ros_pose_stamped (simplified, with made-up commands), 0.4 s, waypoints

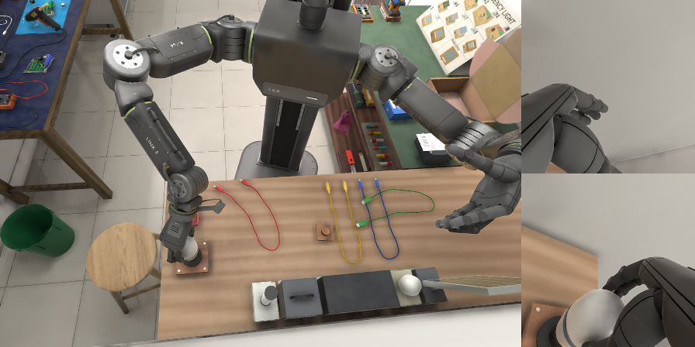R 612 -190 138, 0 0 -100, 98 -18 0, 52, tips 12 7 104, 20 72 105, 6 72 105, -9 36 47, -18 35 43. L 540 237 563, 15 -98 10, -94 -11 33, 81, tips 13 10 103, 18 -89 104, 3 -89 105, -11 -90 102, -24 -88 86. Base. Camera 767 1 898, -48 -6 -88, -22 97 6
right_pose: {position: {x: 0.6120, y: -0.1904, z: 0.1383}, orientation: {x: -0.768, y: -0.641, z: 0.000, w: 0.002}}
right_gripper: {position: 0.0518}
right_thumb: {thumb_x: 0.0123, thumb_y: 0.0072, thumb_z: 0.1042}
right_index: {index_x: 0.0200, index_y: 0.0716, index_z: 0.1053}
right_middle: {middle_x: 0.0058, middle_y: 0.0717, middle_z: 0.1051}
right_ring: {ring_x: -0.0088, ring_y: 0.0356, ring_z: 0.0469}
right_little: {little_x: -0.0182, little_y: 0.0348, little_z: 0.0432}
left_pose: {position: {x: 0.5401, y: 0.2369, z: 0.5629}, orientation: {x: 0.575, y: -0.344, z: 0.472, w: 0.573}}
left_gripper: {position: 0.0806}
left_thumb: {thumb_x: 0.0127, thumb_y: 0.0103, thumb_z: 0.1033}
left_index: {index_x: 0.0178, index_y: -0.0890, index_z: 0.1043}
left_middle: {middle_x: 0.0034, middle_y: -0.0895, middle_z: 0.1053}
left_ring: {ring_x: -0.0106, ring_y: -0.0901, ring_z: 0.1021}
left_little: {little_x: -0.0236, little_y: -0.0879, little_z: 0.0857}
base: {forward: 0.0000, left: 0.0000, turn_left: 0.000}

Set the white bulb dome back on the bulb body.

right_pose: {position: {x: 0.6125, y: -0.1906, z: 0.1388}, orientation: {x: -0.823, y: -0.568, z: -0.002, w: 0.000}}
right_gripper: {position: 0.0570}
right_thumb: {thumb_x: 0.0120, thumb_y: 0.0041, thumb_z: 0.1041}
right_index: {index_x: 0.0203, index_y: 0.0745, index_z: 0.1053}
right_middle: {middle_x: 0.0058, middle_y: 0.0748, middle_z: 0.1051}
right_ring: {ring_x: -0.0086, ring_y: 0.0354, ring_z: 0.0468}
right_little: {little_x: -0.0178, little_y: 0.0344, little_z: 0.0435}
left_pose: {position: {x: 0.5402, y: 0.2361, z: 0.5631}, orientation: {x: 0.575, y: -0.345, z: 0.472, w: 0.572}}
base: {forward: -0.0001, left: -0.0001, turn_left: 0.000}
